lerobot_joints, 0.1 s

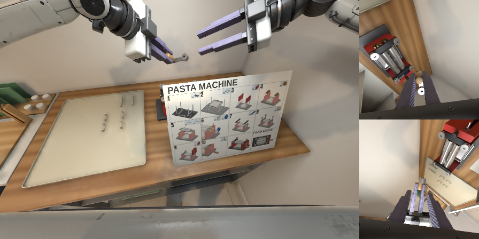R joints 96 51 -82 91 -48 51 96, 563 -78 327, 27 85 -45, -80 -6 -59, 42. L joints 100 37 -84 100 80 -58 148, 591 31 271, 54 -47 -70, 79 -1 61, 18. Torso joints 388. Base. Camera 144 -1 489, 61 -1 -80, -2 -100 0
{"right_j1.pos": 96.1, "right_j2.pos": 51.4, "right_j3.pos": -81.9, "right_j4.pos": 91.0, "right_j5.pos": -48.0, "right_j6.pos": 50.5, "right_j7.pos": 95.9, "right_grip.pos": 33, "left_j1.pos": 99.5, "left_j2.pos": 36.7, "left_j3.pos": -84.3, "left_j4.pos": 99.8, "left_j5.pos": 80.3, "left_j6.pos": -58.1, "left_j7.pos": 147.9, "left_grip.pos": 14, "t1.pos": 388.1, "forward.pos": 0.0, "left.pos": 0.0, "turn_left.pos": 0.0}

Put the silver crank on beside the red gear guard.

{"right_j1.pos": 90.2, "right_j2.pos": 50.6, "right_j3.pos": -79.7, "right_j4.pos": 89.0, "right_j5.pos": -45.3, "right_j6.pos": 46.9, "right_j7.pos": 89.1, "right_grip.pos": 33, "left_j1.pos": 99.5, "left_j2.pos": 35.7, "left_j3.pos": -84.1, "left_j4.pos": 99.6, "left_j5.pos": 78.4, "left_j6.pos": -57.5, "left_j7.pos": 151.0, "left_grip.pos": 0, "t1.pos": 388.1, "forward.pos": 0.0, "left.pos": 0.0, "turn_left.pos": 0.0}
